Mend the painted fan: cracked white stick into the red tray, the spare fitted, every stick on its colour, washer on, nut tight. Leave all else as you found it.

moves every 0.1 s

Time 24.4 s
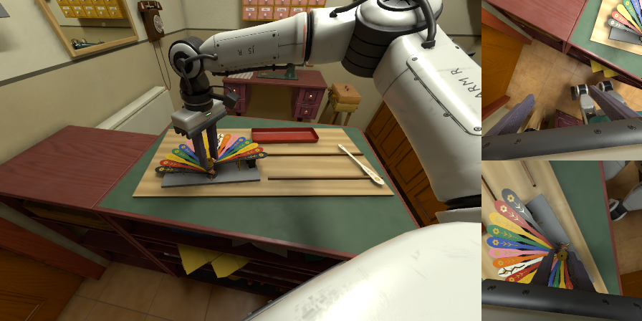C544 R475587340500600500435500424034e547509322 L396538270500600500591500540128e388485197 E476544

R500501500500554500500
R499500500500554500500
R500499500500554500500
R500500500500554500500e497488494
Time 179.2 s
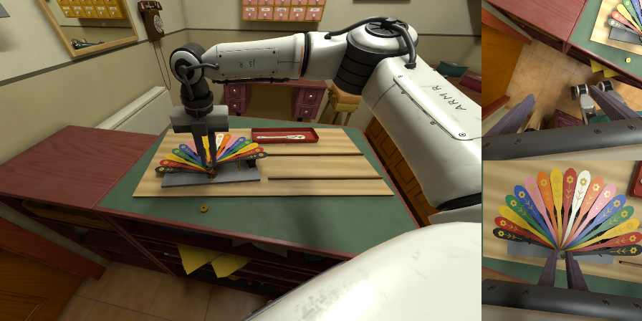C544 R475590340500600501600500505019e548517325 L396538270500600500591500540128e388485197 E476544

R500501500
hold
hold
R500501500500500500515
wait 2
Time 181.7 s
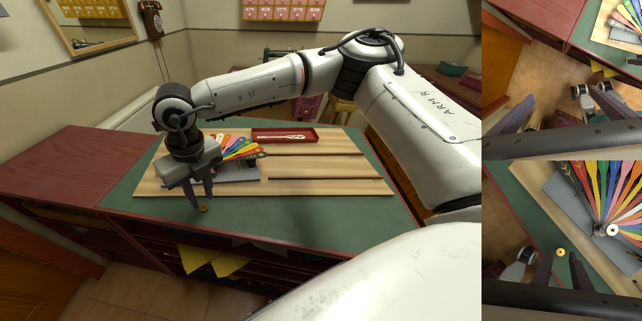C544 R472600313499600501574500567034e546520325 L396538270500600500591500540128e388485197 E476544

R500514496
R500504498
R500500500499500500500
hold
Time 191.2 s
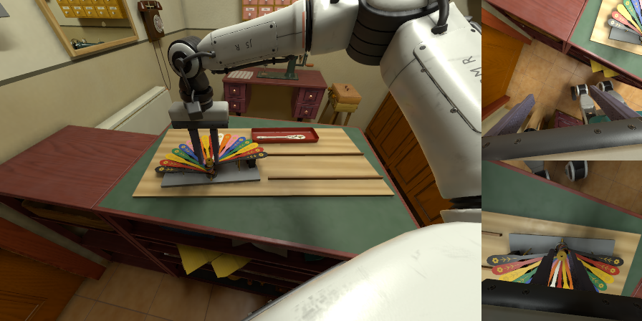C544 R475587340500600500401500489034e545504320 L396538270500600500591500540128e388485197 E476544

R500500500500446500500
R500500500500446500500
R500500500500446500500
R500501500500446500500e502507503
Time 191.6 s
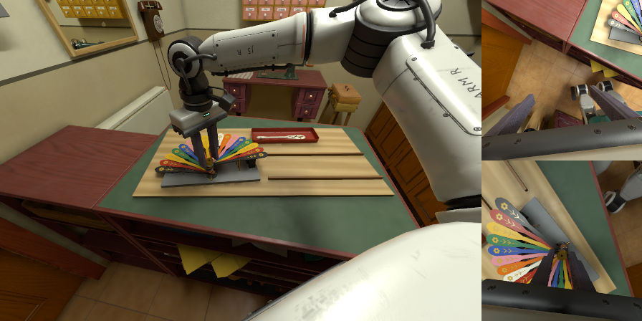C544 R475587340500600500441500420034e547509322 L396538270500600500591500540128e388485197 E476544

R500500500500446500500
R500500500500446500500
R500500500499446500500
R500500500499446500500
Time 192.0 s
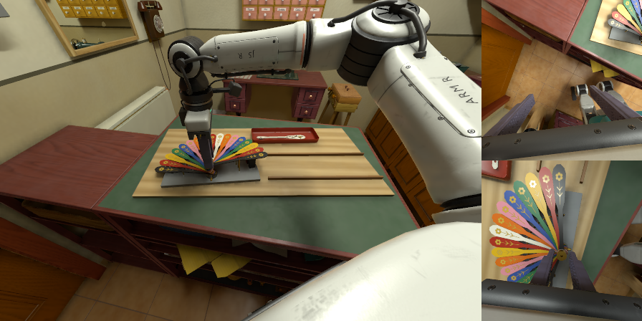C544 R475587340500600500509500400034e547513324 L396538270500600500591500540128e388485197 E476544

R500500500500446500500e501505502
R500501500500446500500
R500500500500446500500
R500500500500447500500
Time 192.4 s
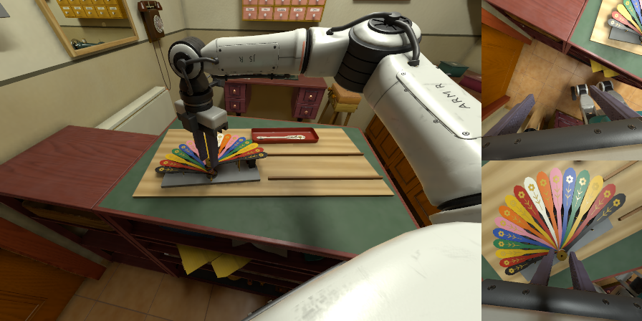C544 R475587340500600500585500447034e548516325 L396538270500600500591500540128e387485197 E476544

R500500500500446500500
R500500500500446500500e500504501
R500500500500446500500
R500500500500446500500
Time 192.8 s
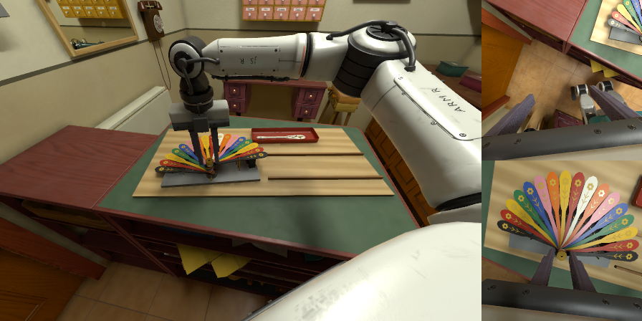C544 R475587340500600500596500526034e549518325 L396538270500600500591500540128e388485197 E476544

R500500500500446500500
R500500500500446500500
R500500500500446500500e498503501
R500500500500450500500
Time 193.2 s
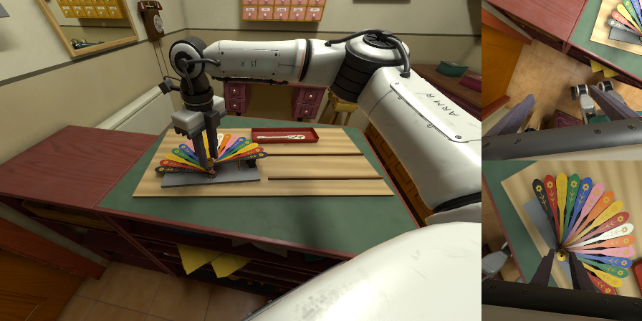C544 R475587340500600500547500588034e549521326 L396538270500600500591500540128e388485197 E476544

R500500500500469500500
R500501500500489500500
hold
R500500500500500500492
hold
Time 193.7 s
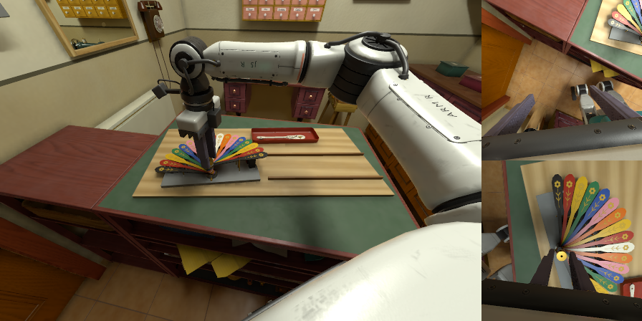C544 R475587340500600500529500596034e549522326 L396538270500600500591500540128e388485197 E476544

hold
R500500500500501500492
R500500500500501500492
R500500500500500500492
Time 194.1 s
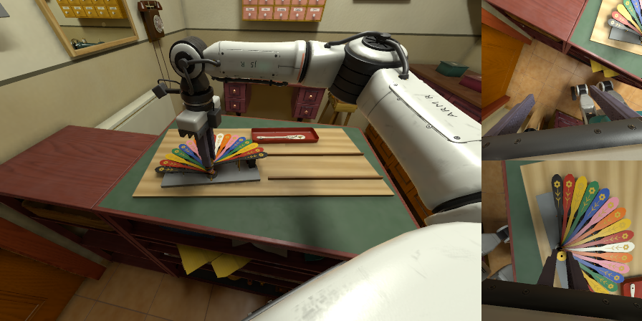C544 R475587340500600500530500595020e549522326 L396538270500600500591500540128e388485197 E476544

hold
hold
R500500500501500500492
hold
R500500500500500500500
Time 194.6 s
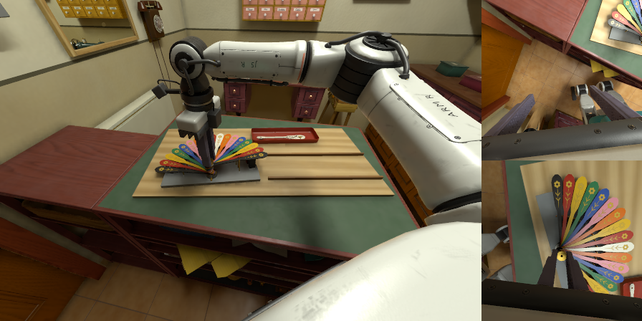C544 R475587340499600500530500595020e549522326 L396538270500600500591500540128e388485197 E476544

hold
hold
R500500500500523500500
R500500500500546500500
R500500500500553500500e499492498
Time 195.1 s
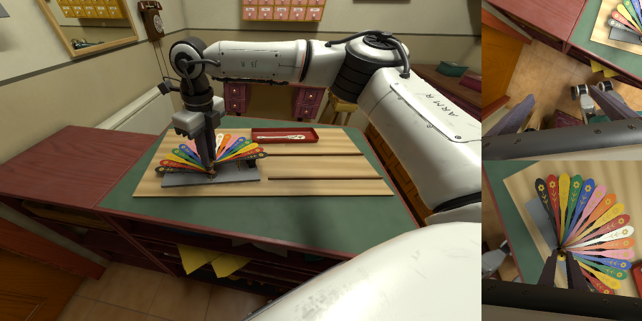C544 R475587340500600500560500580020e549521326 L396538270500600500591500540128e388485197 E476544

R500500500500554500500
R500500500500554500500
R500500500500554500500
R500500500499554500500
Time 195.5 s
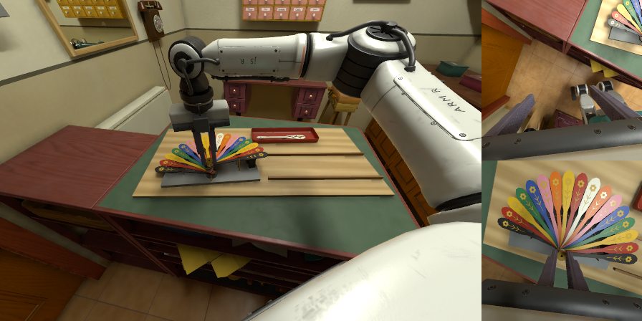C544 R475587340500600501599500510020e548518325 L396538270500600500591500540128e388485197 E476544

R500500500500554500500e499492498
R500500500500554500500
R500500500500554500500
R500500500500554500500
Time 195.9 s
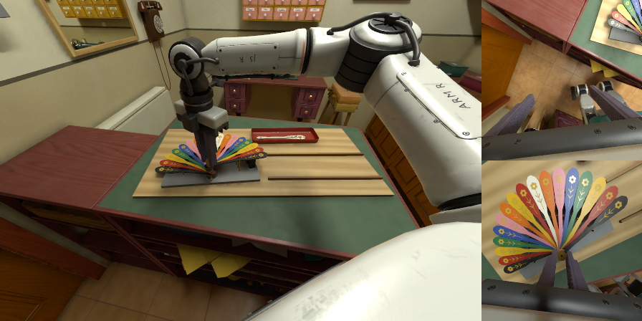C544 R475587340500600500575500434020e548516325 L396538270500600500591500540128e387485197 E476544

R500500500500554500500e498492497
R500500500500554500500
R500500500500554500500
R500500500500554500500
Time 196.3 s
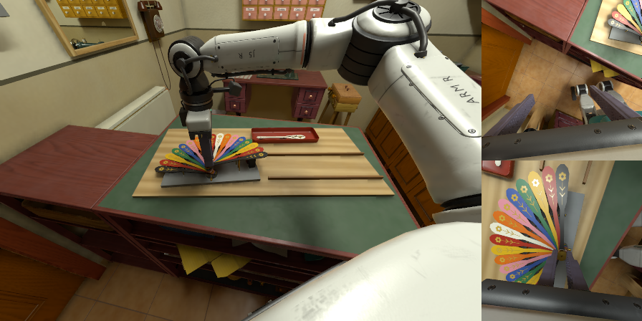C544 R475587340500600500502500400020e548512323 L396538270500600500591500540128e388485197 E476544

R500500500500554500500e498491497
R500500500500554500500
R500500500500554500500
R500500500500554500500
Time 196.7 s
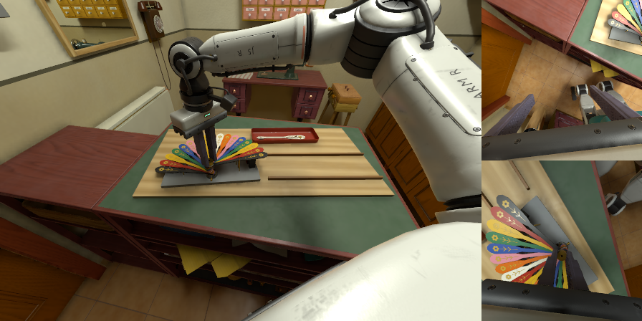C544 R475587340500600500428500431020e547509322 L396538270500600500591500540128e388485197 E476544

R500500500500554500500e497489495
R500500500500554500500
R500500500500554500500
R500500500500554500500
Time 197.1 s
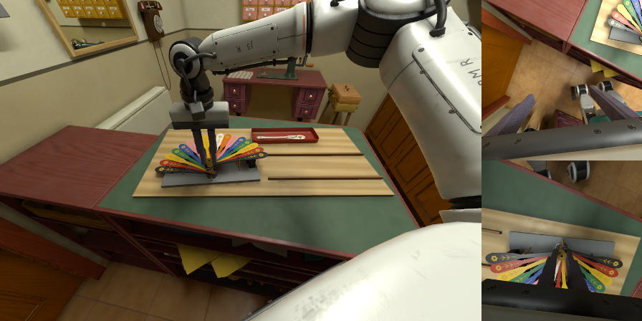C544 R475587340500600499400500506020e546505320 L396538270500600500591500540128e388485197 E476544

R500500500501554500500
R500500500501554500500e494487492
R500500500500554500500
R500500500500554500500
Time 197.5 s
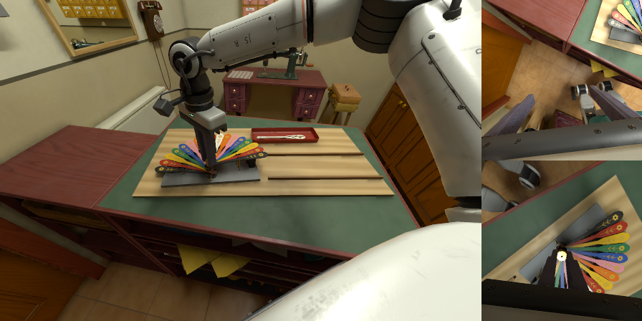C544 R475587340500600500437500577019e544499317 L396538270500600500591500540128e388485197 E476544

R500500500500554500500
R500500500500554500500
R500500500500550500515e490486489
R500500500500531500500
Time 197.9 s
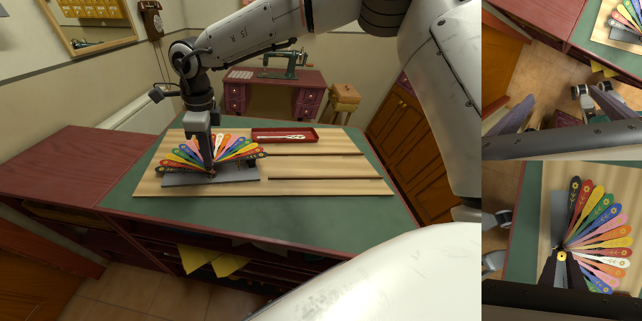C544 R475587340499600500512500599019e541494313 L396538270500600500591500540128e388485197 E476544

R500500500500511500500
hold
hold
hold
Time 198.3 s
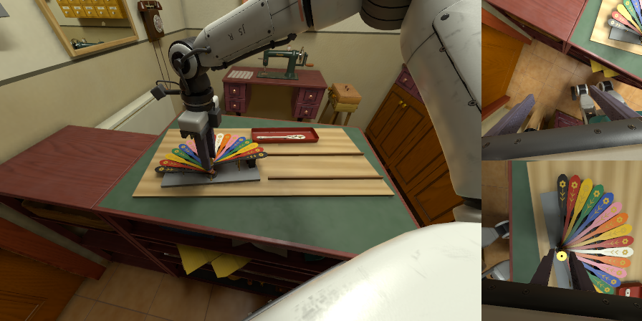C544 R475587340499600500522500598034e540493312 L396538270500600500591500540128e388485197 E476544

hold
hold
R500500500500477499500
R500500500500454499500
R500500501500447500500
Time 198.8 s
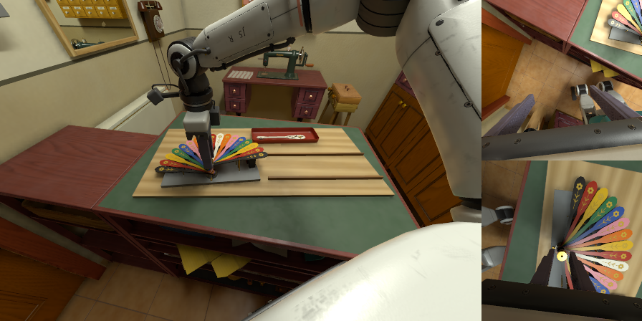C544 R475587340500600500487500599034e541496314 L396538270500600500591500540128e388485197 E476544

R500500501500446500500
R500500500500446500500
R500500500500446500500
R500501500500446500500
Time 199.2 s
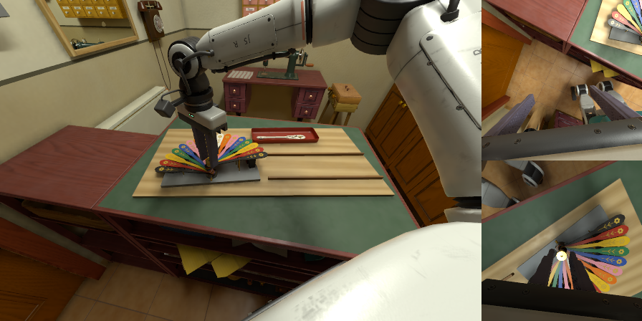C544 R475587340500600500418500558034e544501318 L396538270500600500591500540128e388485197 E476544

R500500500500446500500e504508505
R500500500500446500500
R500500500500446500500
R500500500500446500500
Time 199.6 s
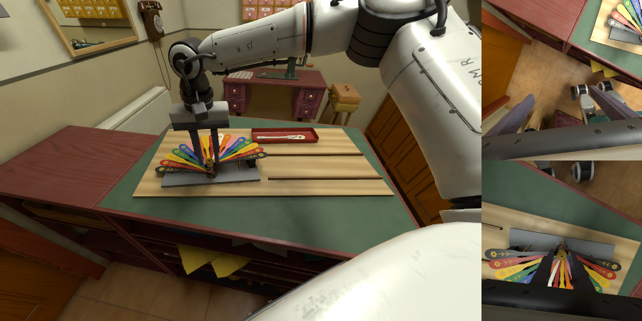C544 R475587340500600500402500479034e546506321 L396538270500600500591500540128e388485197 E476544

R500500500500446500500
R500500500500446500500
R500500500500446500500e501507503
R499500500500446500500
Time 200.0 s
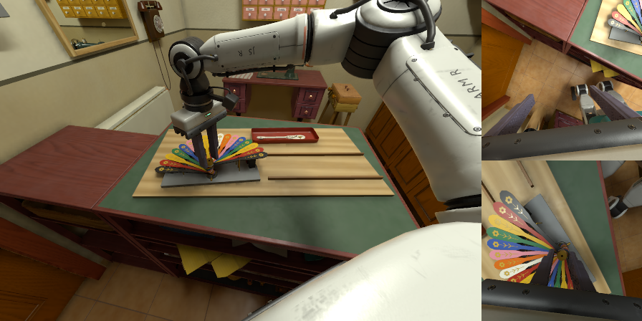C544 R475587340500600500449500414034e547510322 L396538270500600500591500540128e387485197 E476544

R500501499500446500500
R500500500500446500500
R500500500500446500500
R500500500500446500500e500505502
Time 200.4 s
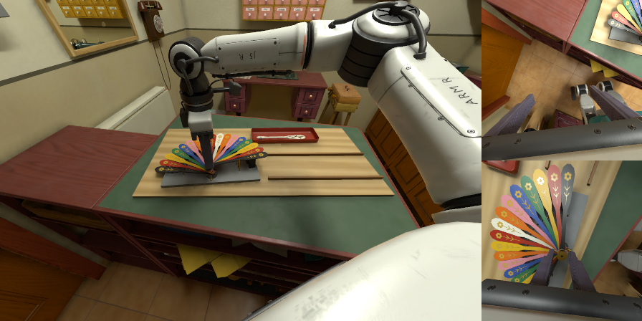C544 R475587340500600500529500404034e548514324 L396538270500600500591500540128e388485197 E476544

R500500500500446499500
R500500500500446499500
R500500500500446500500
R500500500500446500500
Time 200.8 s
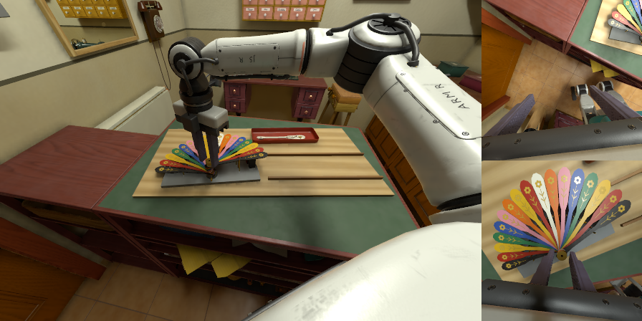C544 R475587340500600500590500456034e548517325 L396538270500600500591500540128e388485197 E476544

R500500500500446500500
R500501500500446500500e500504501
R500500500500446500500
R500499500500446500500
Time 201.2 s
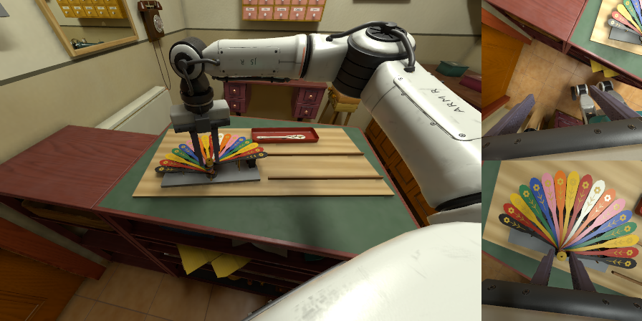C544 R475587340500600500593500537034e549519326 L396538270500600500591500540128e388485197 E476544

R500500500500446499500
R500501500500446499500
R500500500500450500500e499503501
R500500500500469500500
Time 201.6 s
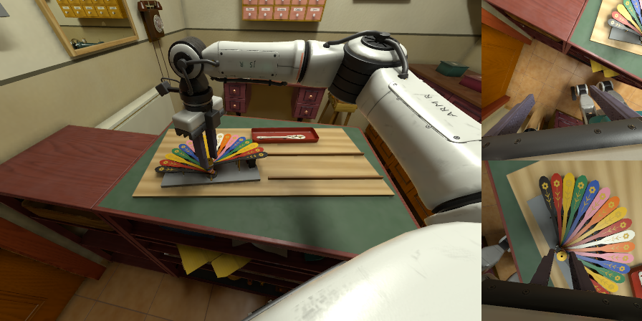C544 R475587340500600500538500592034e548521326 L396538270500600500591500540128e388485197 E476544

hold
R500500500500499500500
R500500500500500500492
hold
hold
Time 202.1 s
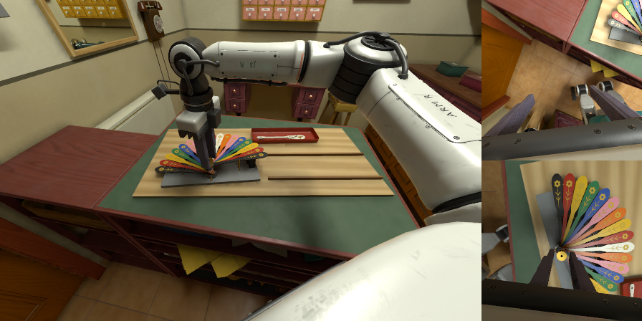C544 R475588340500600500529500596034e548522326 L396538270500600500591500540128e387485197 E476544

hold
hold
R500500500500500500492
hold
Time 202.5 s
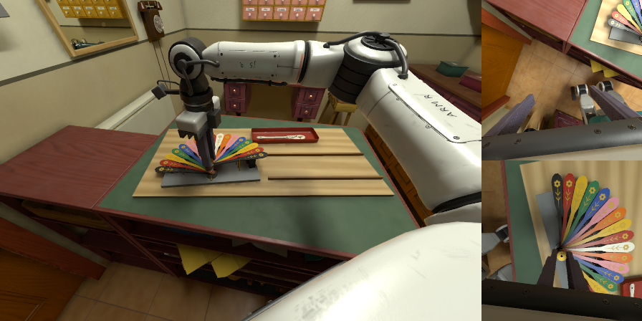C544 R475588340500600500530500596021e548522326 L396538270500600500591500540128e388485197 E476544

R500500500500500500492
hold
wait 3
R500502500500504500500
R500503500500511500500
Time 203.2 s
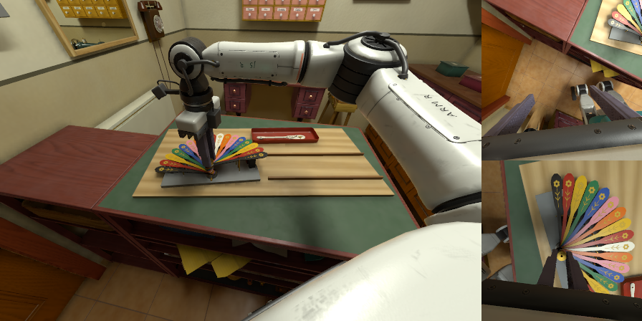C544 R475588340500600500532500595020e548522326 L396538270500600500591500540128e387485197 E476544

R500504500500528500500
R500504500500545500500
R500504500500552500500e500495499
R500504500500553500500e500492498
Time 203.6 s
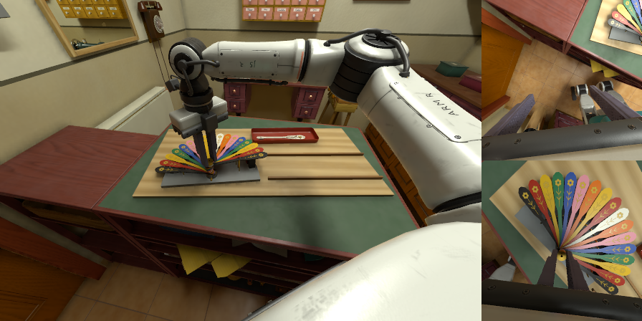C544 R475588340500600500579500562020e548520326 L396538270500600500591500540128e387485197 E476544

R500504500500554500500
R500504500500554500500
R500504500500554500500
R500504500500554500500
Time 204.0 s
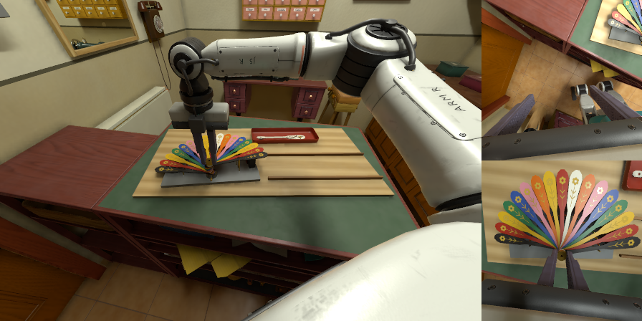C544 R475588340500600500599500485020e548518325 L396538270500600500591500540128e387485197 E476544

R500504500500554500500
R500504500500554500500e499493498
R500504500500554500500e499493498
R500504500500554500500e499493498
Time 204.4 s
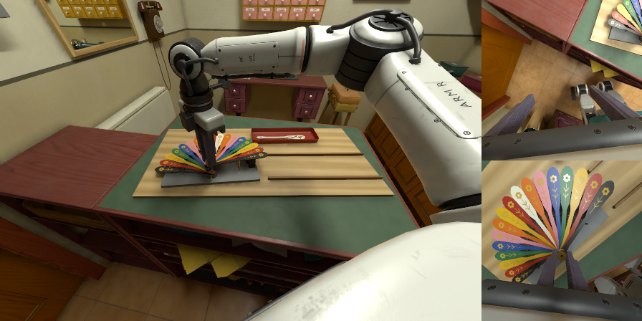C544 R475588340500600500557500418020e548515325 L396538270500600500591500540128e387485198 E476544

R500504500500554500500
R500504500500554500500
R500504500500554500500
R500504500500554500500
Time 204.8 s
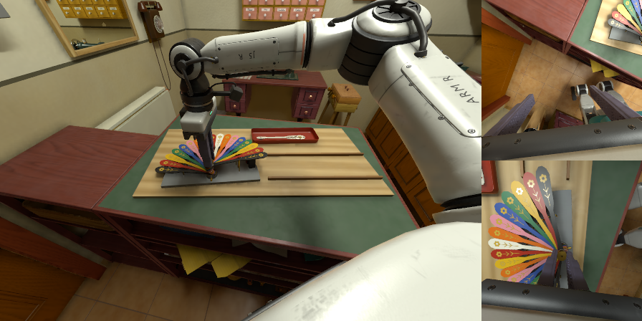C544 R475588340500600500479500402020e547512324 L396538270500600500591500540128e387486197 E476544

R500504500500554500500e497491496
R500504500500554500500
R500504500500554500500
R500504500500554500500
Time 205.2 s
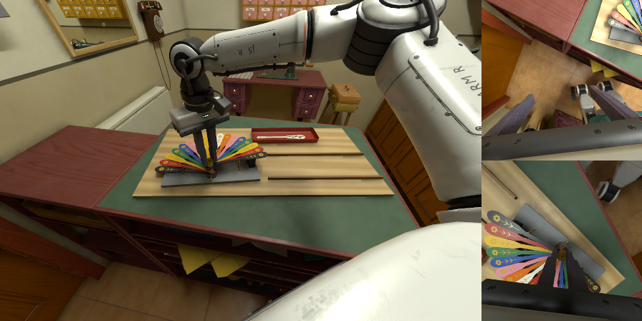C544 R475587340500600500414500448020e547508322 L396538270500600500591500540128e388485198 E476544

R500504500500554499500
R500504500500554500500
R500504500500554500500e495488494
R500504500500554500500
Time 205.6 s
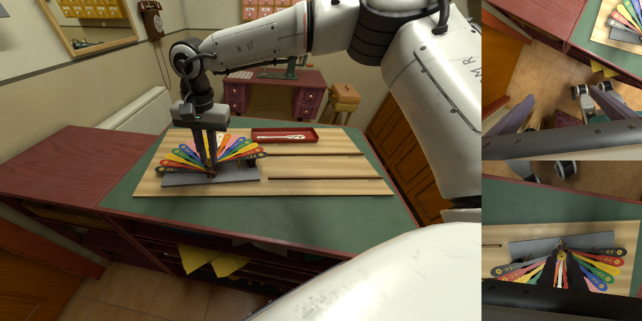C544 R475588340499600500401499517020e545503320 L396538270500600500591500540128e387485198 E476544

R500504500500554500500
R500504500499554500500
R500504500500554500500
R500504500500554499500
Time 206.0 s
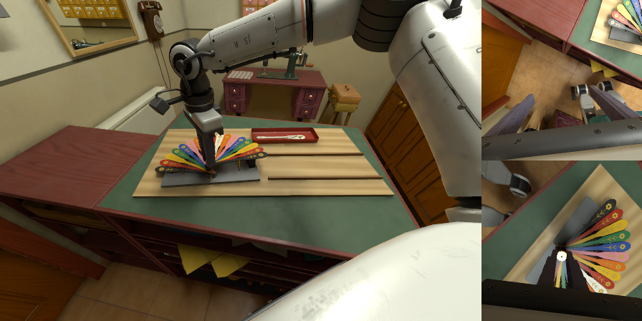C544 R475588340499600500454499589020e543499317 L396538270500600500591500540128e387485197 E476544

R500504500499554499500
R500504500500551500500e489486489
R500504500500532500500e491488490
hold
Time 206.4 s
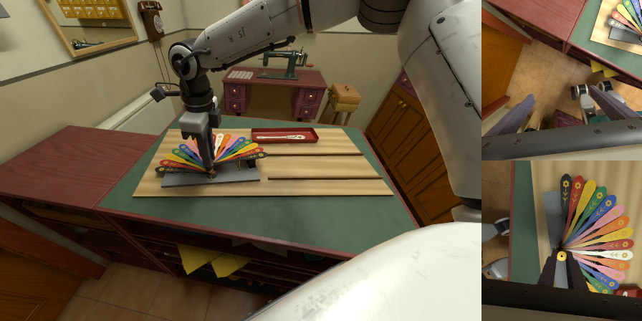C544 R475588340500600500519500598020e540494313 L396538270500600500591500540128e387485198 E476544

R500504500500502500500
hold
hold
R500502500500500500514
R500500500
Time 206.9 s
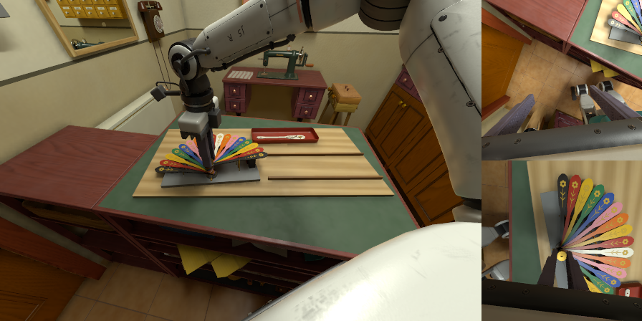C544 R475588340500600500521500598020e540493312 L396538270500600500591500540128e387485197 E476544

hold
hold
hold
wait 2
R500500500500477500500
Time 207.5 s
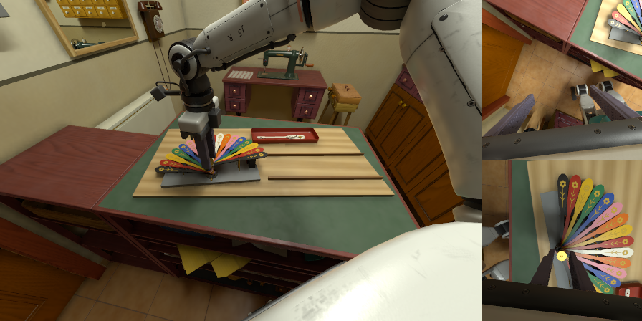C544 R475588340500600500521500598034e540493312 L396538270500600500591500540128e388485197 E476544

R500500500500454500500
R500500500500447500500
R500500500500446499500
R500500500500446499500
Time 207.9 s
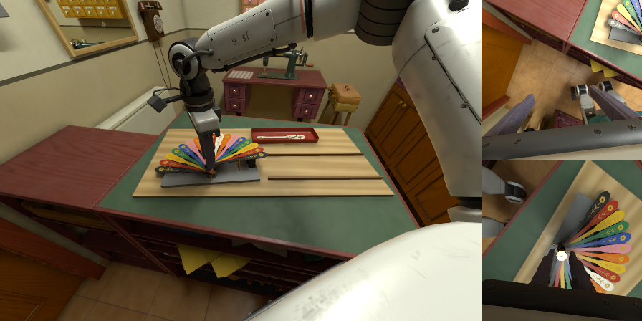C544 R475588340500600500448500586034e543498316 L396538270500600500591500540128e387485197 E476544

R500500500500446500500
R500501501500446500500
R500501500500446500500
R500500500500446500500e504509505
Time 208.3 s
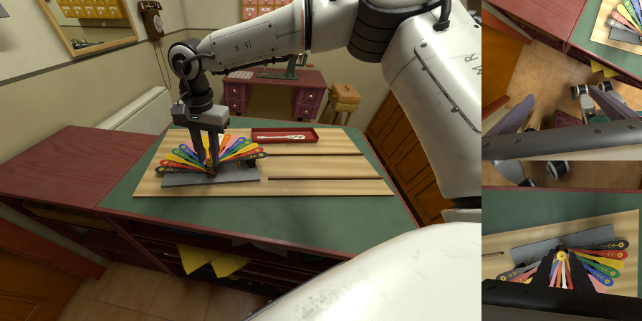C544 R475588340500600500402500520034e545504320 L396538270500600500591500540128e387485197 E476544

R500500500500446500500
R500500500500446500500
R500500500500446500500
R500500500500446500500e502507503
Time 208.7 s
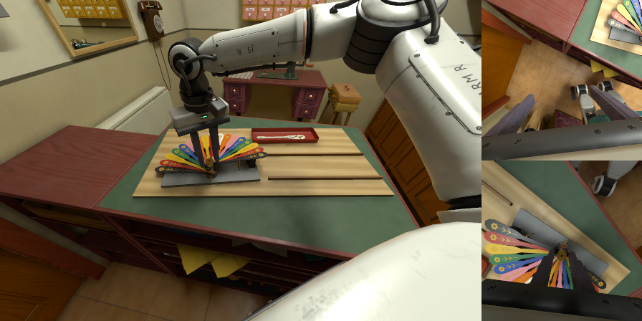C544 R475588340500600500419500441034e547508322 L396538270500600500591500540128e388485197 E476544

R500500500500446500500
R499500500499446500500
R500501500499446500500
R500500500500446500500
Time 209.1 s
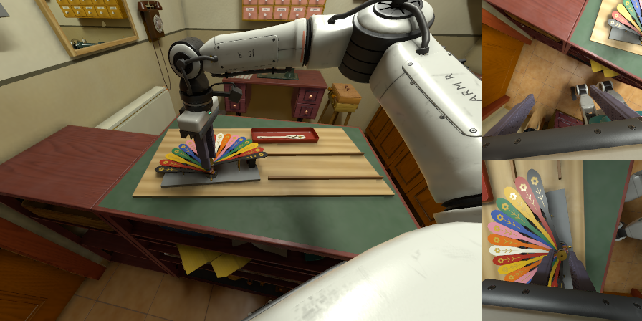C544 R475588340500600500488500401034e547512323 L396538270500600500591500540128e388485197 E476544

R500500500500446500500e501505502
R500500500500447500500
R500500500500447500500
R500501500500446500500
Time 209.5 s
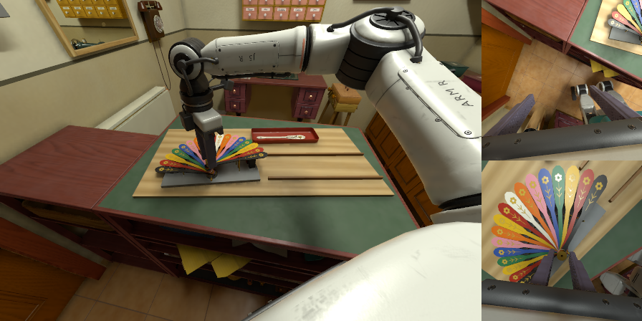C544 R475588340500600500564500423034e548515324 L396538270500600500591500540128e388485197 E476544

R500500500500446500500
R500500500500446500500e501504501
R500500500500446500500
R500500500500446500500
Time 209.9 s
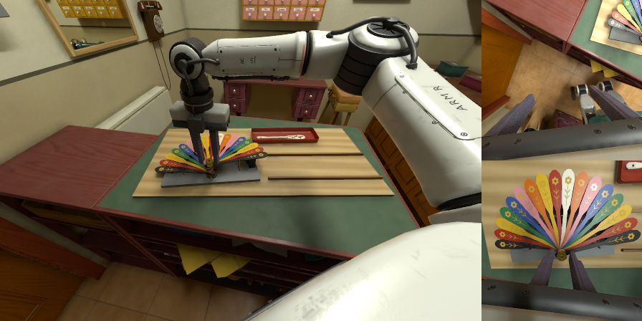C544 R475588340500600500600500496034e548518325 L396538270500600500591500540128e388485197 E476544

R500500500500446500500
R500500500500446500500
R500500500500446500500e499503501
R500500500500446500500
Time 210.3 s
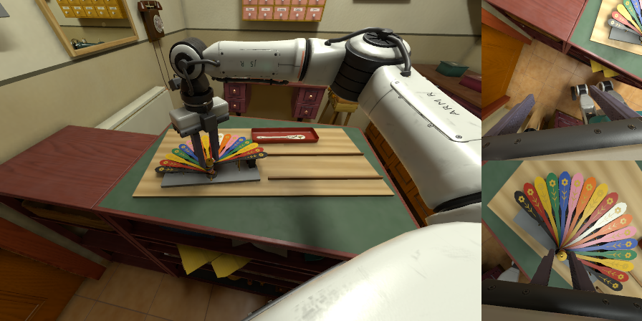C544 R475588340500600500571500570034e549520326 L396538270500600500591500540128e388485197 E476544

R500500500500449500500
R500501500500469500500
R500500500500490500500
hold
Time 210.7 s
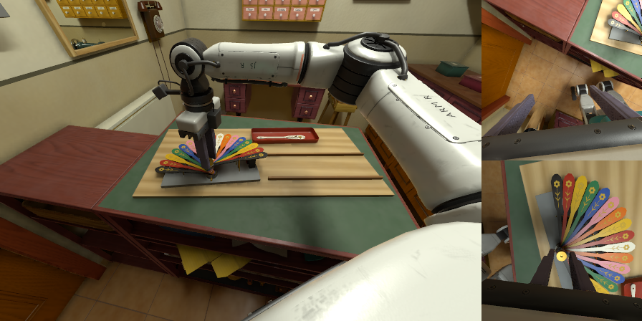C544 R475588340500600499530501595034e549522326 L396538270500600500591500540128e387485197 E476544

R500500500501500500492
hold
R500500500500500500500
R500500500500500500492
